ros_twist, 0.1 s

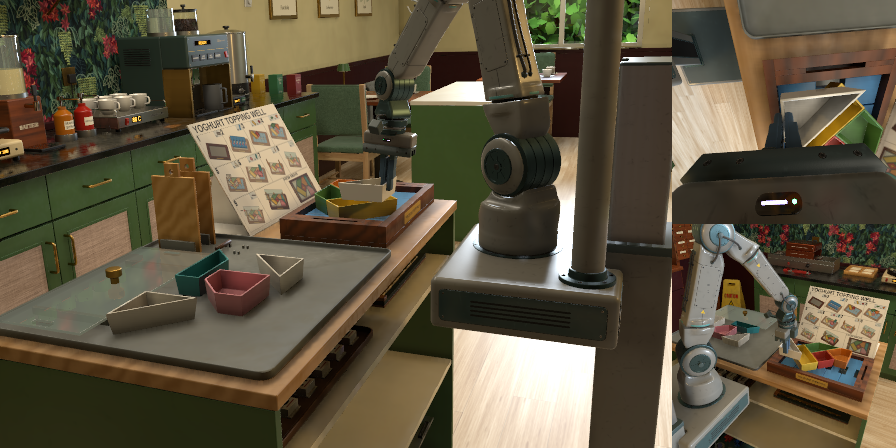R 381 -174 127, 10 1 -100, 100 2 10, 3. Base. Camera -136 1302 493, 38 -88 -28, -92 -39 -4

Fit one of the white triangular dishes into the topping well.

twist: {linear: {x: 0.000, y: 0.000, z: 0.000}, angular: {x: 0.00, y: 0.00, z: 0.00}}
gripper: {position: 0.000}
cmd_vel: {linear: {x: 0.000, y: 0.000}, angular: {z: 0.00}}
